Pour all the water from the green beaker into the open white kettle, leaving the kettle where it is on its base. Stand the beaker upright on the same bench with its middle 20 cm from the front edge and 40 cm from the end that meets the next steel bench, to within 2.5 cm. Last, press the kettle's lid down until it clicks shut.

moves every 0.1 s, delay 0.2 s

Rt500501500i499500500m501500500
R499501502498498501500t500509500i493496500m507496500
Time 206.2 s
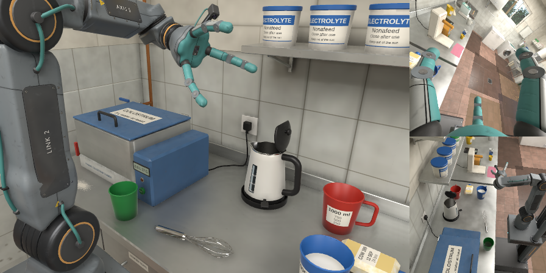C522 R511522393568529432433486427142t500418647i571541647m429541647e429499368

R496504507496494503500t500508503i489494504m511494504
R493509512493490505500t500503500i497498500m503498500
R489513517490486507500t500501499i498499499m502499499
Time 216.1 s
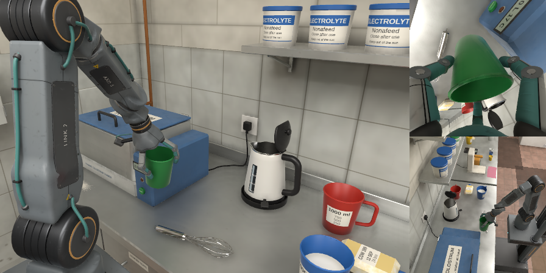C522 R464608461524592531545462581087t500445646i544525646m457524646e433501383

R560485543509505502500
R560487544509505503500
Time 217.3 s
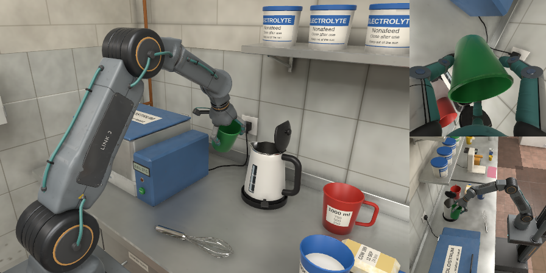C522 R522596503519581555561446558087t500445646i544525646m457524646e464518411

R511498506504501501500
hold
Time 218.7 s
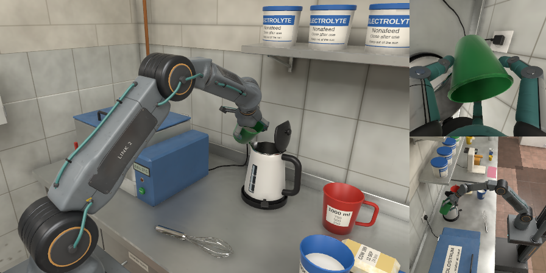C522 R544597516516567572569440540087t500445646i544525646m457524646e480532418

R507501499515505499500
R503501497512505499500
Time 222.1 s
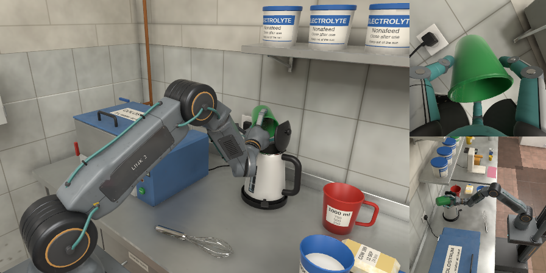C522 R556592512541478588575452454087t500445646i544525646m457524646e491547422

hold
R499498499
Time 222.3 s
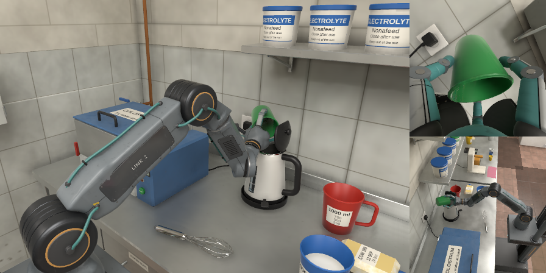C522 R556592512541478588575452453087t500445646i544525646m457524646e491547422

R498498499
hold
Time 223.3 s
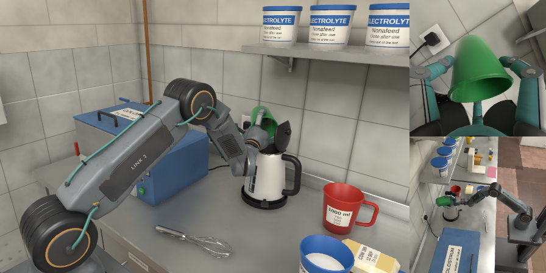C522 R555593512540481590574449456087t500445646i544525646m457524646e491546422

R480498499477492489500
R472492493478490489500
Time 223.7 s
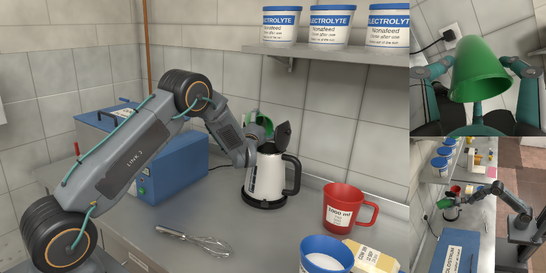C522 R550595513533498594570434475087t500445646i544525646m457524646e488539418

R461490467479488488500
R466497458478489488500
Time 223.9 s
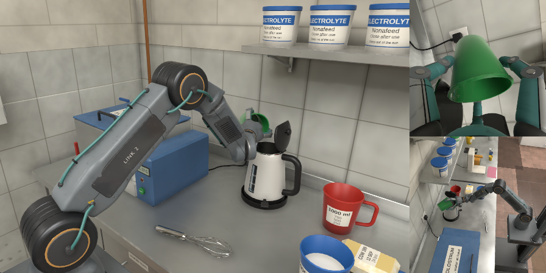C522 R545593512528508596567427486087t500445646i544525646m457524646e485534415

R473504451478489488500
R480511445478490488500
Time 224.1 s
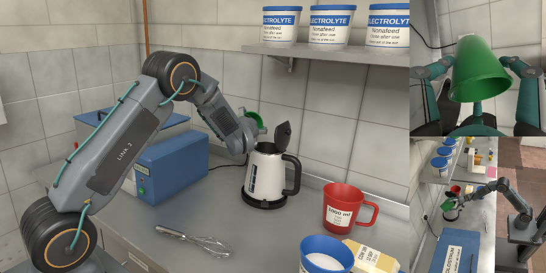C522 R540592509524515596564423496087t500445646i544525646m457524646e481527411

R485516440478490488500
R491521437478490488500
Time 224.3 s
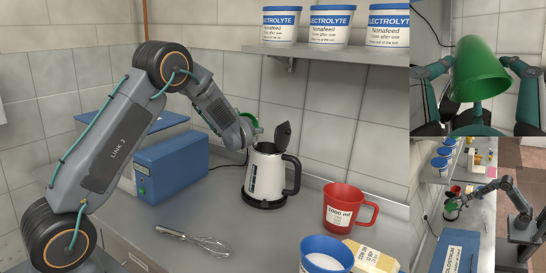C522 R534592501519527595557418512087t500445646i544525646m457524646e477522405

R496524435477491488500
R501528434477491488500
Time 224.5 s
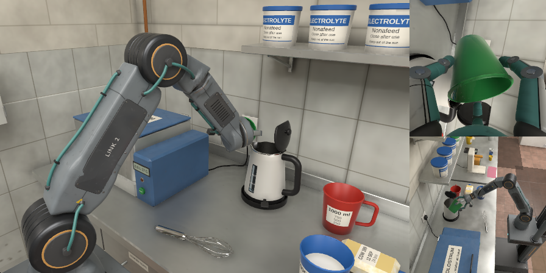C522 R531595492516536592550417524087t500445646i544525646m457524646e475518400

R505529433477491488500
R509531432477491488500
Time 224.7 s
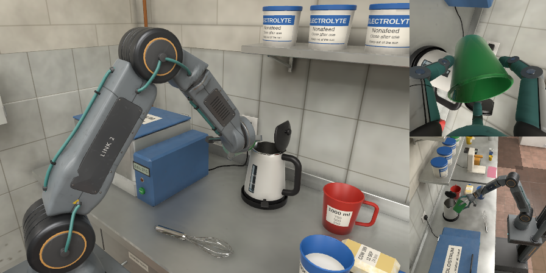C522 R530598484514543589545417533087t500445646i544525646m457524646e473516396

R511532432477491488500
R513532432477490488500
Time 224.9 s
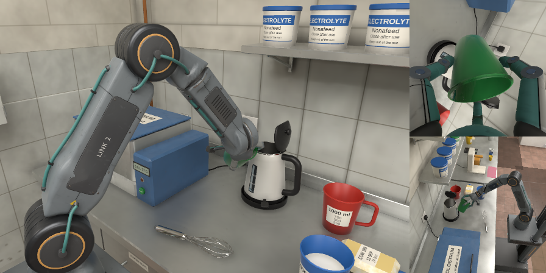C522 R530603471514555582535420548087t500445646i544525646m457524646e473514392

R514532432478490489500
R515532432478490489500
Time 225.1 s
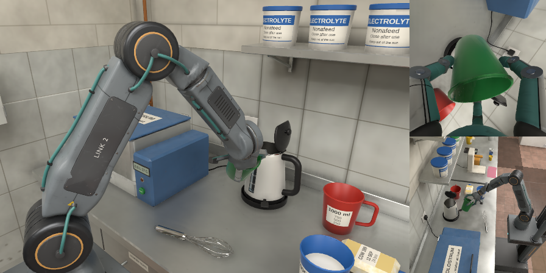C522 R532607463514562577529423556087t500445646i544525646m457524646e473513389

R516534432478490489500
R516534433477489490500
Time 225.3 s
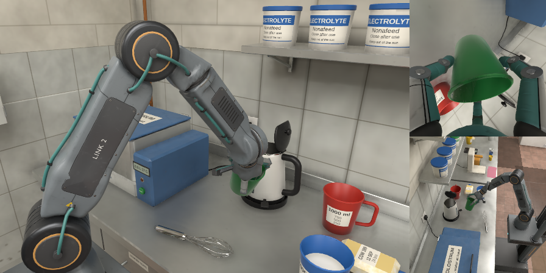C522 R534614450514571568519430569087t500445646i544525646m457524646e474513386

R516536435478489490500
R516538438479488491500
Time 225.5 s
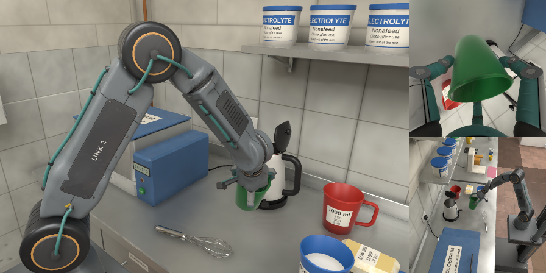C522 R537619439515578561511438577087t500445646i544525646m457524646e476513383

R515541443481487492500
R512541457485488494500
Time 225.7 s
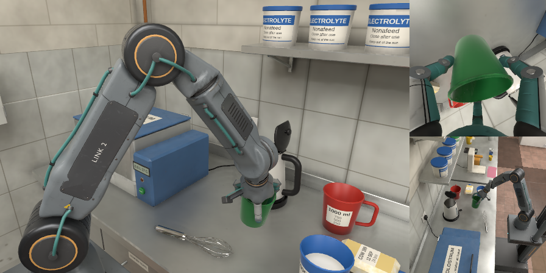C522 R539623431516582554505444583087t500445646i544525646m457524646e478514381

R508541474491489496500
R503534489495491498500
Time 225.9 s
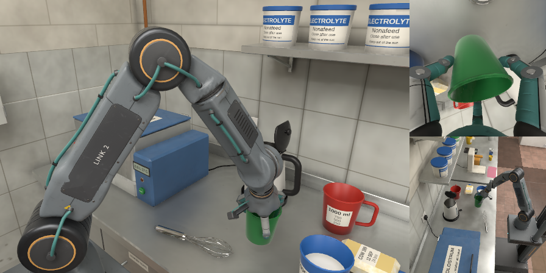C522 R542631419517588544495456590087t500445646i544525646m457524646e481516379

R500527498498493499500
R499516500
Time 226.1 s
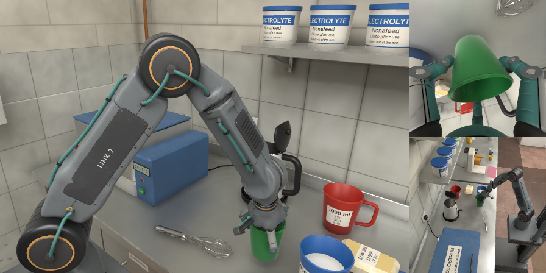C522 R544637414517590540488462592087t500445646i544525646m457524646e486519379

R499508501500498500500
hold
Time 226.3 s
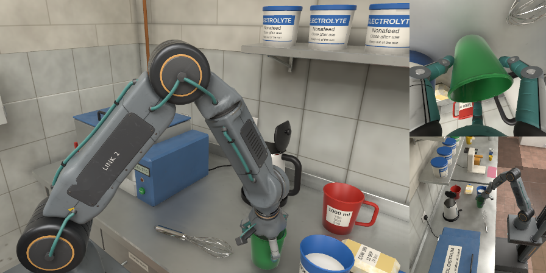C522 R544642413516591539484463592087t500445646i544525646m457524646e489521379

hold
hold
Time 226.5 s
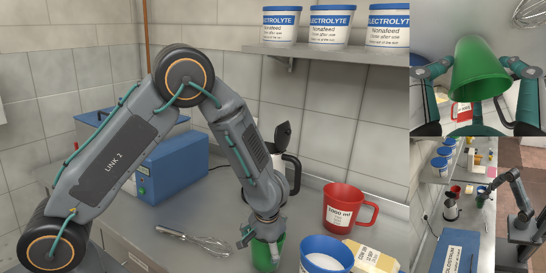C522 R544644413515591539482464591087t500445646i544525646m457524646e490523379

hold
hold
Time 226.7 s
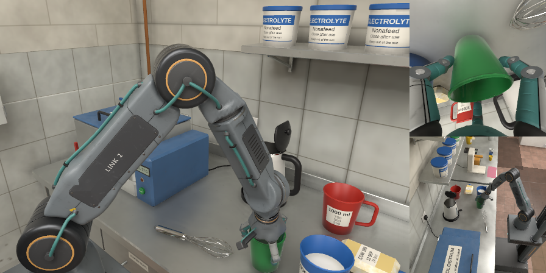C522 R544645413515591539482464591087t500445646i544525646m457524646e491523379

hold
hold
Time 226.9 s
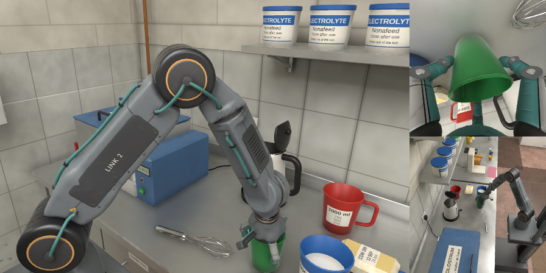C522 R544645413515591539482464591087t500445646i544525646m457524646e491523380

hold
Rt500506500i492495500m507496500
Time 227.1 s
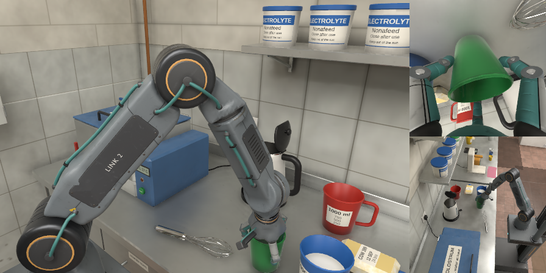C522 R544645413515591539482464591087t500445646i544525646m457524646e491523380

R500500501t500501500i500500501m500500501
Rt500498500i502501500m498501500
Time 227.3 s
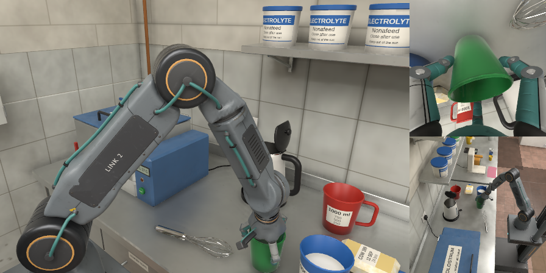C522 R544645413515591539482464591087t500445646i544525646m457524646e491523380

Rt500496500i503502500m497502500
Rt500493500i506504499m492505499
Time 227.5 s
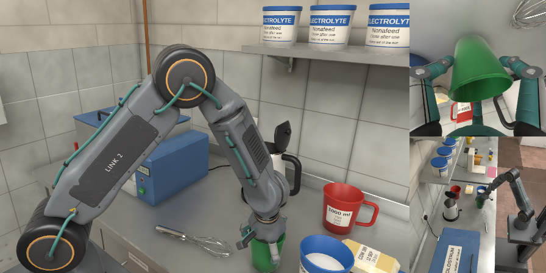C522 R544645413515591539482464591089t500444646i545525647m456525647e491523380

Ri506504500m493504500
Rt500499500i504502500m495503500
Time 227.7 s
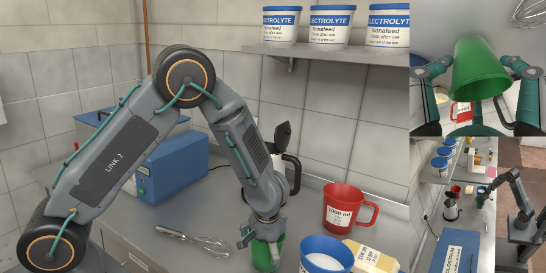C522 R544645413515591539482464591093t500442646i547527647m455526647e491523380

Rt500502500i501501500m499501500
R499493499t500495500i506504500m493504500
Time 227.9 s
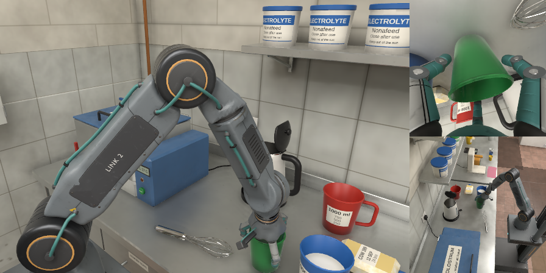C522 R544645414515591539482464591103t500438646i550529646m450529646e491523380

R499482497
R497466495
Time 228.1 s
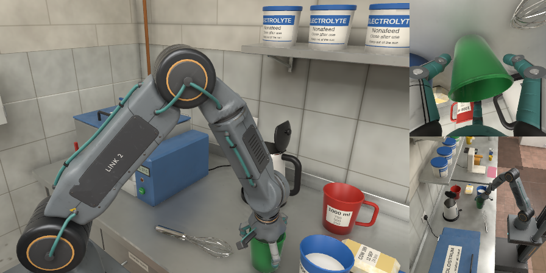C522 R544645414515591539482464591104t500439646i552530647m448530646e491523380

R496450492
R499439494499500498500
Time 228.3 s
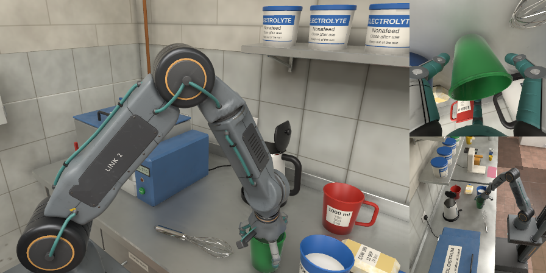C522 R544643413515591539482464591114t500434647i556532647m444532647e490522379

R507434501497500496500i501500500
R518437514495499493500
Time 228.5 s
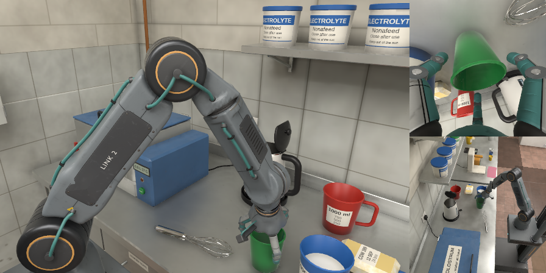C522 R544639413515591539482464591117t500433646i557533647m442533647e485519378

R529444528494498490500
R536451539494497489500
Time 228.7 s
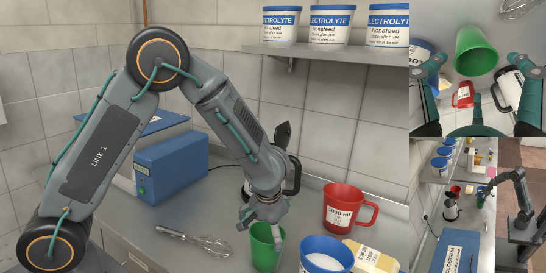C522 R543629412516591539481464591118t500433646i557533647m442533647e479514377

R540457546495497489500
R540461551496497489500
